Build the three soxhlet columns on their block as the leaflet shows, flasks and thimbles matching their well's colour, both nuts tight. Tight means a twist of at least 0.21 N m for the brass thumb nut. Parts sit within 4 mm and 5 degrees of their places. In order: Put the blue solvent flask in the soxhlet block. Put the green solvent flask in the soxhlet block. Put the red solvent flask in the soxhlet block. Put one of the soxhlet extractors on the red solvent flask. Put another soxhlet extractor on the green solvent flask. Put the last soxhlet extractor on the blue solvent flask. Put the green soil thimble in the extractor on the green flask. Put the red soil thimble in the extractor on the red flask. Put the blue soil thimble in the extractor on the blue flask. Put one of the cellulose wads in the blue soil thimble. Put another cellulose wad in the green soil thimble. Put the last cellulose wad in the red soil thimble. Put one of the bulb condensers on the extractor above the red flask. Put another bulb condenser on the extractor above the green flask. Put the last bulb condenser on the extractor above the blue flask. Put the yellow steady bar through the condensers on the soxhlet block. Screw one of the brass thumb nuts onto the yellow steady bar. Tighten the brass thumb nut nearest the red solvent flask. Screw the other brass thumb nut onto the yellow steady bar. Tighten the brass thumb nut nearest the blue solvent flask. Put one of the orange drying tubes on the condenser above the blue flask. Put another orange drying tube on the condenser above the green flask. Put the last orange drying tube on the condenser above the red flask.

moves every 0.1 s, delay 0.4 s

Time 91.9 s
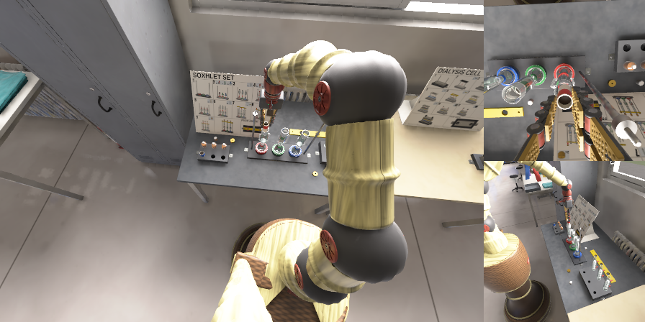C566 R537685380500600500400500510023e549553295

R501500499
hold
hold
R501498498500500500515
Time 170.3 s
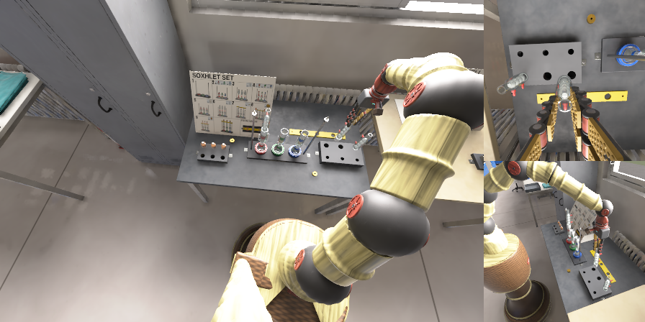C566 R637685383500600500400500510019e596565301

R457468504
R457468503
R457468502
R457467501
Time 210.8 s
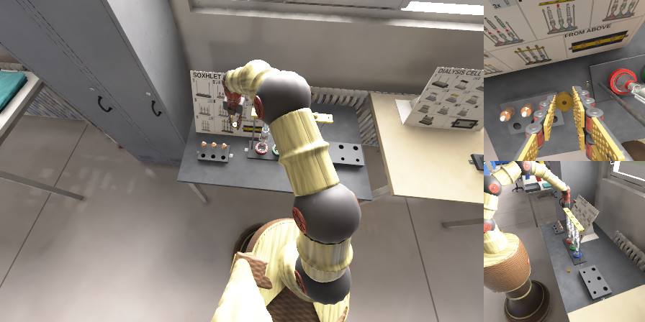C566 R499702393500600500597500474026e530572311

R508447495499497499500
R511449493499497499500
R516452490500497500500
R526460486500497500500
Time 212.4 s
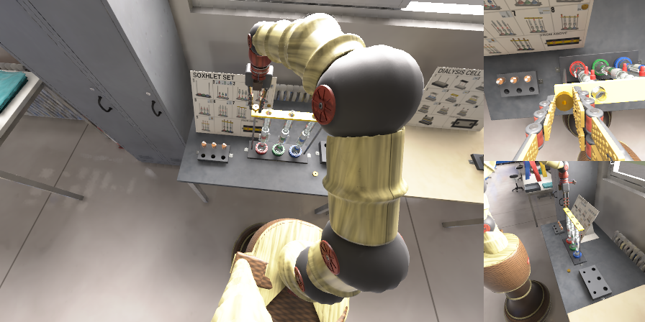C566 R522657381500600500599500486026e545545287

R501500499
R501502498
R501504498
R501504498
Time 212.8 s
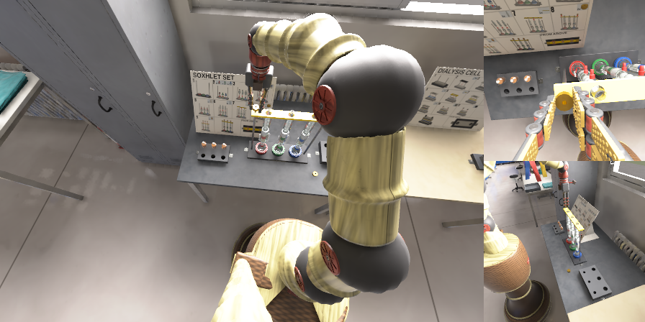C566 R522656381500600500599500486026e545545287

R501503499
R500502499
R501498498
hold
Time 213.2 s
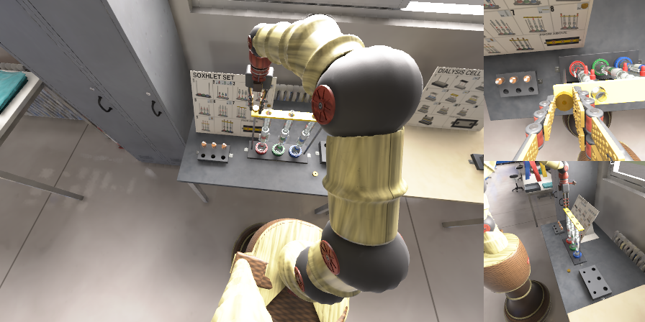C566 R523658381500600500599500486026e545546287

hold
hold
hold
hold
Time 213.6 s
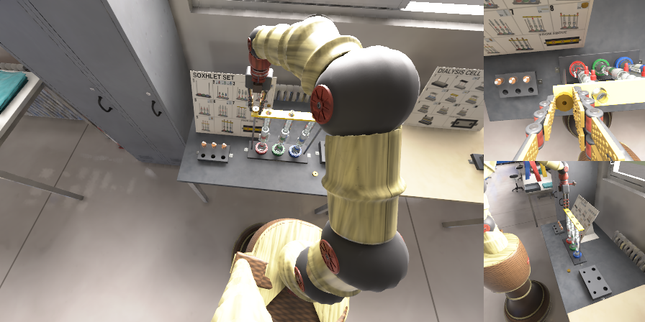C566 R522659381500600500599500486025e545546288

R501498499500513500500
R501498499500528500500
R501498499500542500500
R501498499500552500500
R501498499500556500500
R500498499500557500500
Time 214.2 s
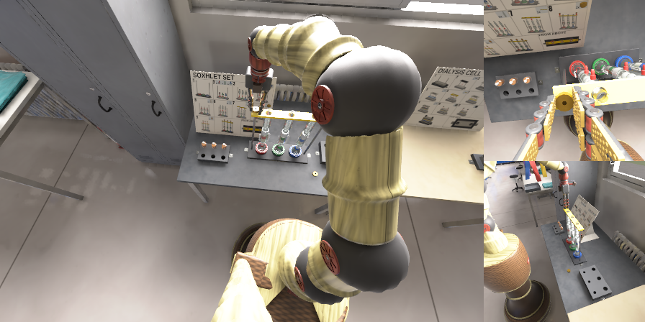C566 R523659381500600500598500479025e545546287

R501498499500557500500
R501498499500557500500
R501498499500557500500
R501498499500558500500
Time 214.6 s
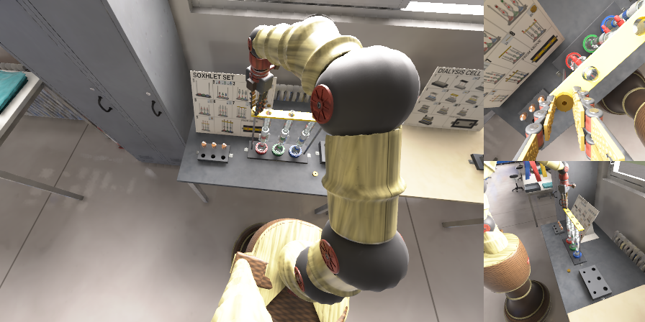C566 R523659381500600499559499420025e545546288

R501498499500558500500
R501498499500557500500
R501498499500557500500
R501498499500557500500
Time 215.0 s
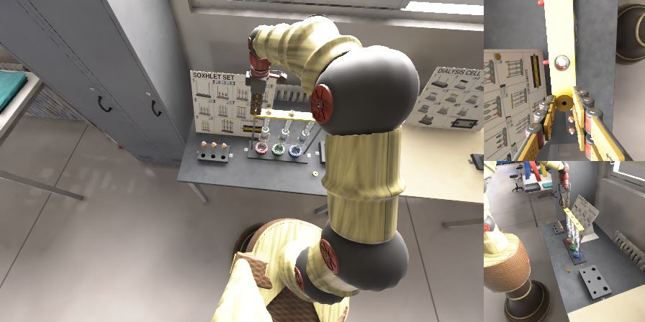C566 R523659381500600499479499402025e545546288

R501498499500557500500
R501498499500558500500
R501498499500558500500
R502498499500557500500
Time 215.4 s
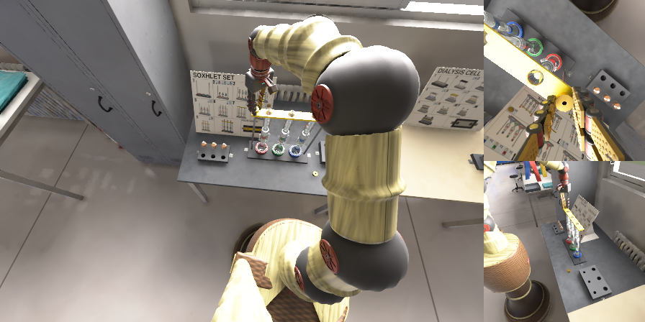C566 R523659381500600499412500453025e545546288

R502498499500557500500
R502498499500557500500
R502498499500558500500
R501498498500558500500
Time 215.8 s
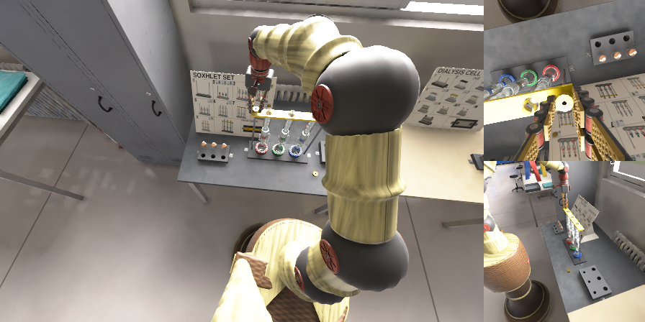C566 R523659381500600499407500536025e545546288

R501498498500557500500
R501498498500557500500
R501498498500557500500
R501498498500556500500
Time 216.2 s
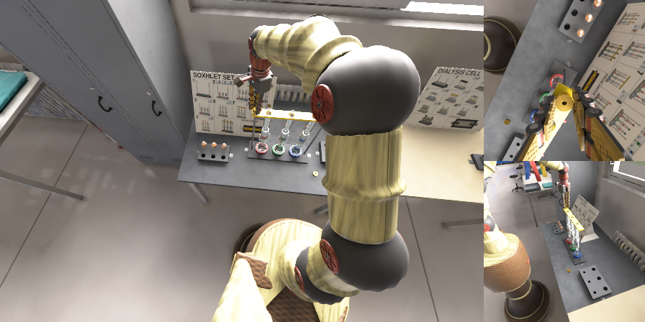C566 R523659381500600499466501594025e546546288

R501498498500547500500
R501498498500535500500
R501497498500519500500
R501495498
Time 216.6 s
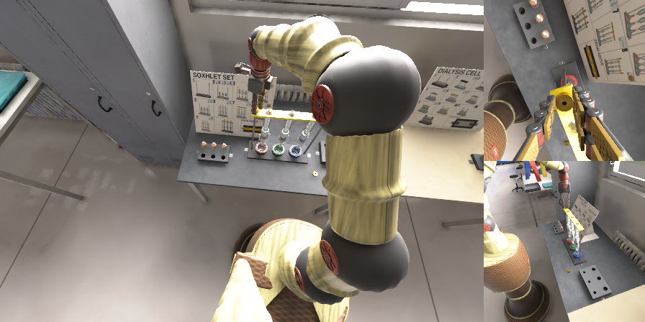C566 R523659381500600500548501588025e545546287

R501495498500501500500
hold
hold
R501497498500487500515
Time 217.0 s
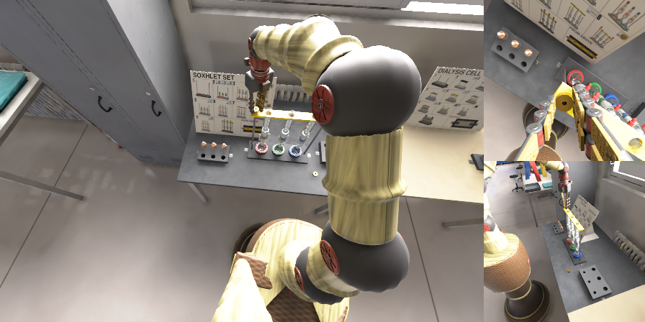C566 R523659381500600500586500551025e545546287

R501498498500471500511
R501498498500457500500
R501498498500447500500
R501498499500442500500
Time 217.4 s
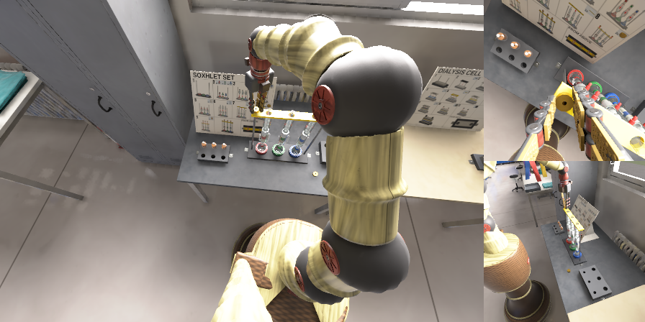C566 R523659381500600500587500550025e545546287

R501498499500441500500
R501499499500442500500
R501499499500442500500
R501498499500442500500
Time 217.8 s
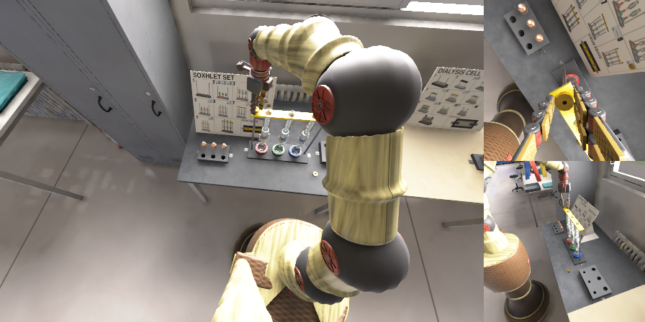C566 R523659381500600500545500589033e545546287

R501498499500442500500
R501498499500442500500
R501498499500442500500
R501498499500442500500
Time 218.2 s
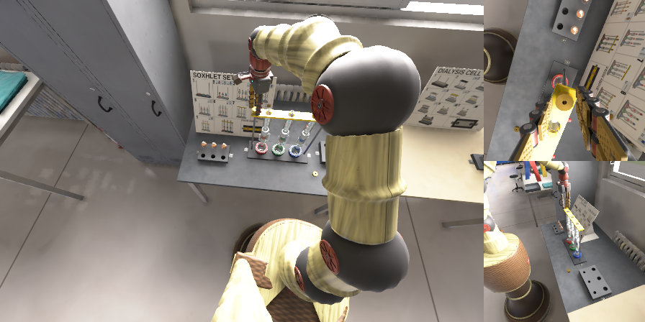C566 R523659381500600499460500592036e545546288

R501499498500442500500
R501499498500442500500
R500498499501442500500
R500498499501442500500
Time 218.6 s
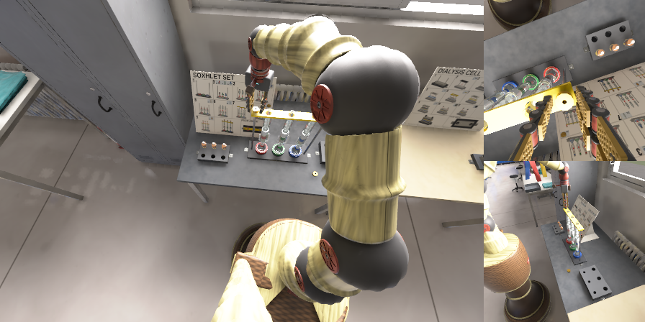C566 R523659382500600499404500529036e545546288

R500498498500442500500
R501498498500442500500
R501498499500442500500
R501498499500442500500
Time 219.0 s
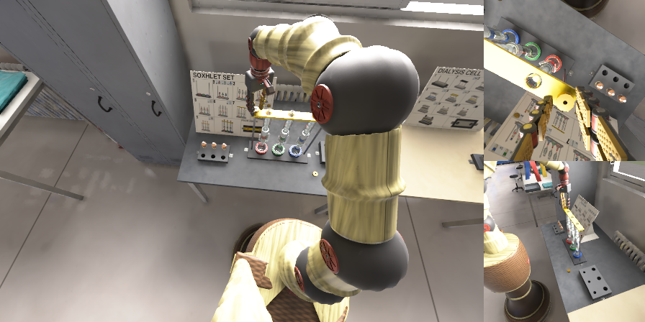C566 R523659382500600500416500445036e545546288

R500498499500442500500
R500498498500442500500
R500498498501442500480
R501498498501442500500
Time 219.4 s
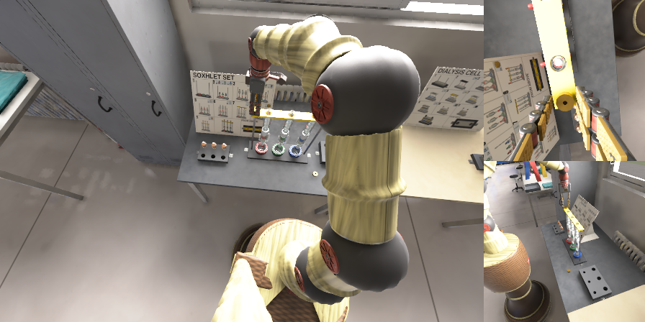C566 R523659382500600500488500401036e545546288

R501498498500444500500
R501498498500453500500
R500498499500467500500
R500498498500494500500
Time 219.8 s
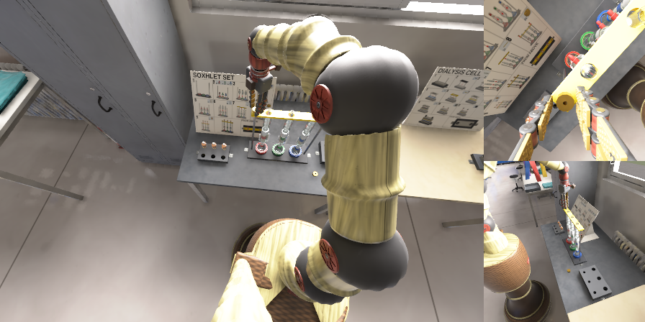C566 R522659382500600500568500427036e545546288

R500498499500520500500
R501498499500541500500
R501498500500553500500
R501498500501558500500
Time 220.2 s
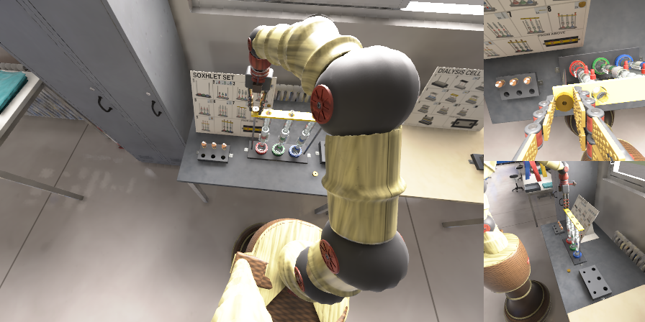C566 R522659381500600500599500486027e545546288

R501498499501558500500
R501498499500558500500
R501498499500558501500
R501498499501558500500
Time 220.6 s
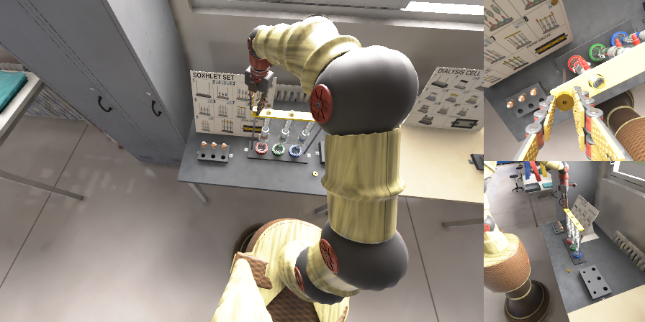C566 R522659382500600499580499439025e545546288

R501498499500558500500
R501498499500558500500
R501498499501558500500
R501498499501558500500
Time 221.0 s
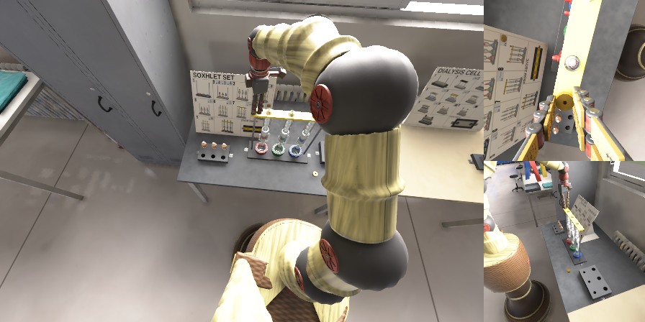C566 R522659382500600499505499400025e545546288

R501498499500559500500
R501498499500559500500
R501498499501558500500
R501498499501558500500
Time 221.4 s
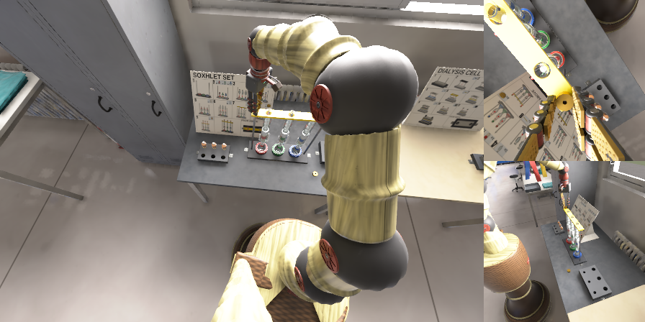C566 R523659382500600499427500431025e545546288

R501498499501558500500
R501498499501558500500
R500498499500558500500
R500498499500558500500
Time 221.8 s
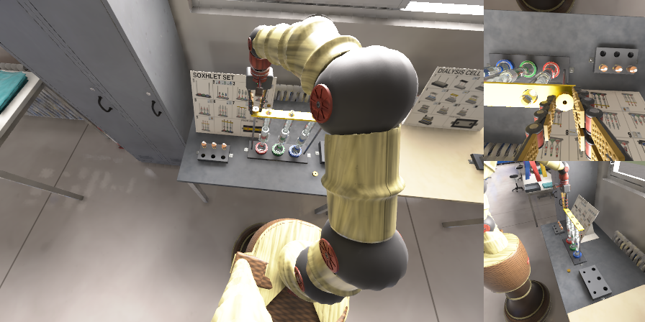C566 R523659382500600499401500512025e545546288

R500498499501558500500
R500498499501558500500
R500498499500558500500
R500498499500558500500
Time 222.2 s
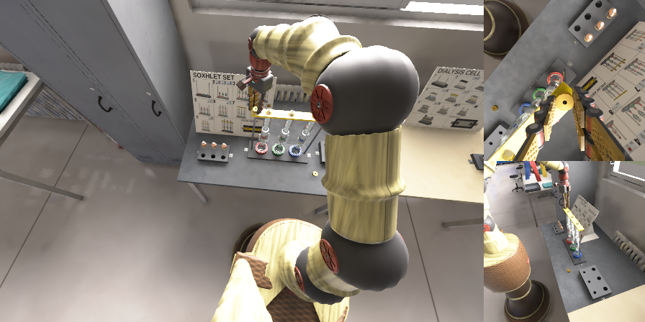C566 R523659381500600499445501583025e545546288

R500498499501556500500
R501498499501547500500
R501498500500536500500
R501498500500520500500
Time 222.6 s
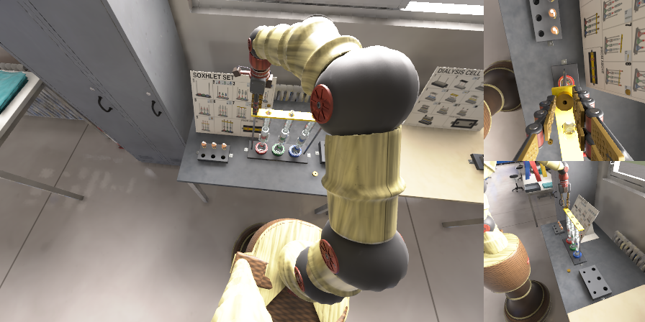C566 R522659381500600499528501596025e545546288

hold
hold
R501498499501487500515
R501498498501472500511
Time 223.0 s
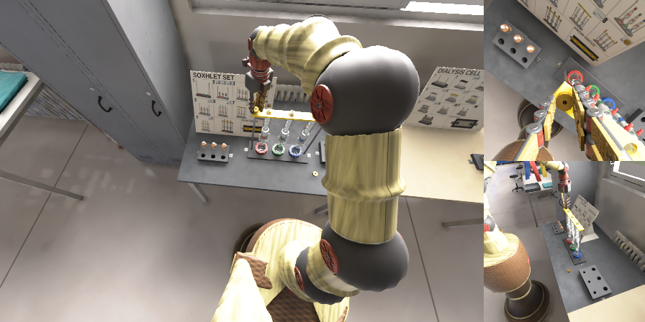C566 R522659381500600499583501555025e545546288

R501498498501457500500
R501498498500446500500
R501498499500442500500
R501499499500442500500
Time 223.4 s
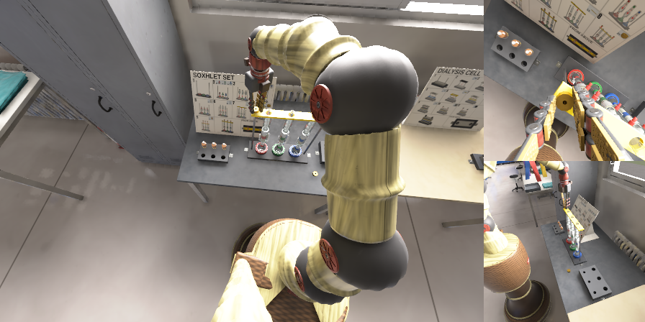C566 R523659381500600499583501556025e545546288

R501499498501442500500
R501498498500442500500
R501497498500442500500
R501498499500442500500
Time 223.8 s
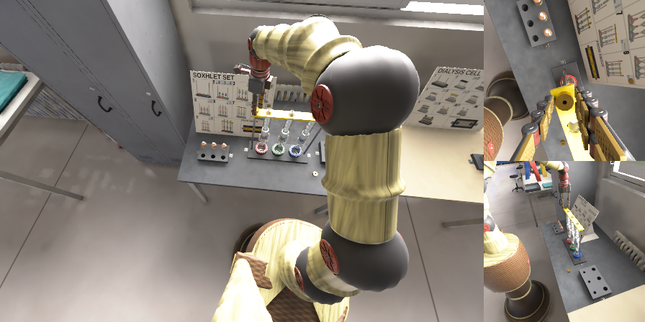C566 R523659381500600499524501597036e545546288

R501499499500442500500
R501498499500442500500
R501498499500442500500
R501498498500442500500
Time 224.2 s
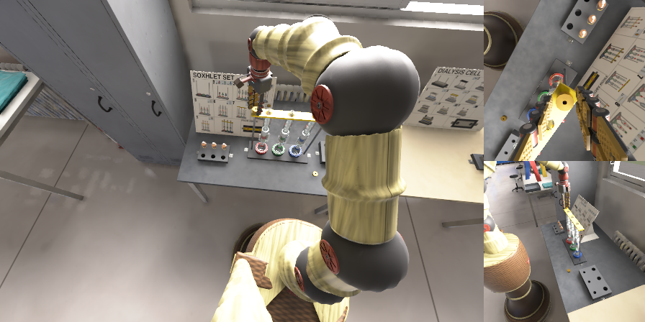C566 R523659381500600500441500581036e545546288

R501498498500442500500
R501498499500442500500
R500498499500442500500
R500499499500442500500
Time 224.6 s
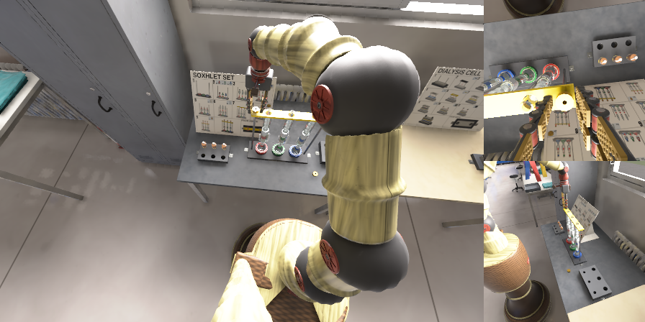C566 R523659381500600500400500507036e545546288

R500499499500442500500
R501498498501442500500
R501498498501442500500
R501498498500442500500
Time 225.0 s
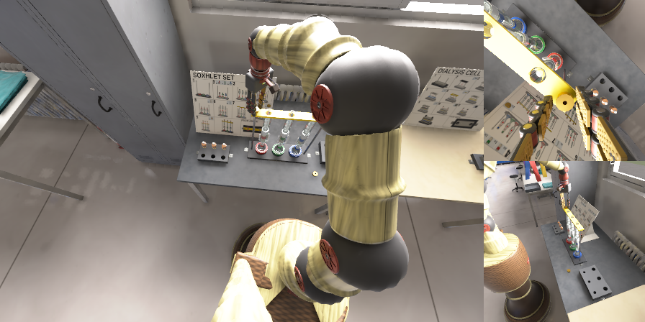C566 R523659381500600499430500429036e545546288

R500498499500442500500
R500498499500443500480
R500498498500443500500
R501498498500444500500
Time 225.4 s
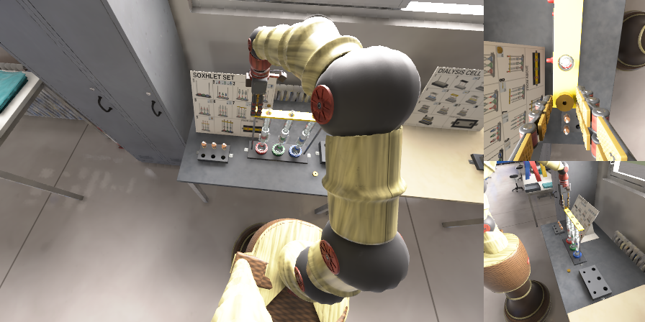C566 R523660381500600500509500400036e545546287

R501498498500452500500
R501498498500467500500
R501498498500494500500
R501498499500520501500
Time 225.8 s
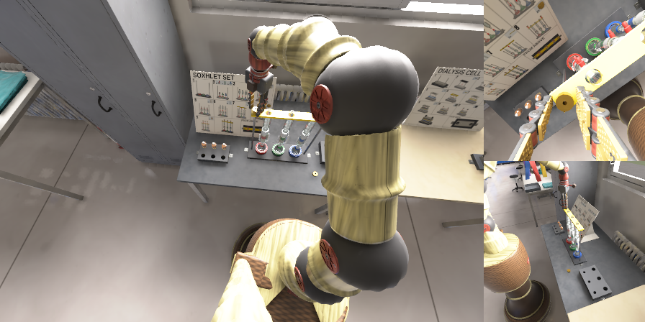C566 R522660381500600499582500442036e545546288

R501498499501541501500
R501498499501553500500
R501498499500557500500
R501498499499558500500
